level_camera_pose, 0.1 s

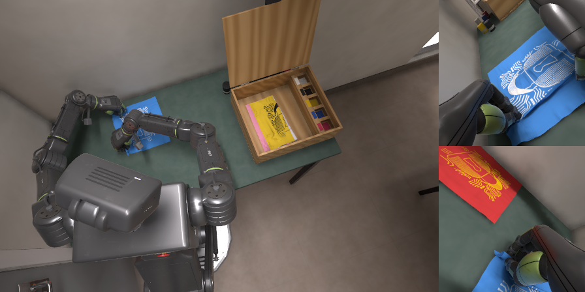R -457 1180 401, 0 100 1, -93 0 -36, 0, tips 18 48 120, 21 59 125, 5 38 120, -12 48 122, -28 49 109. L -508 1179 563, 2 100 0, -95 2 -32, 0, tips 12 -51 122, 22 -47 125, 3 -53 126, -13 -47 122, -28 -49 109. Base. Camera 1194, -3 95 32, 100 3 0
R386795350500600501407500464000t500500500i500500500m500500500r500500500l500500500 L373795391502600500405502468000t500500500i500500500m500500500r500500500l500500500 B500500500

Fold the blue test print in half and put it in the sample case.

Rt501520489i499483493 L373796391501600499405501468000t507474484i497519491m501512494
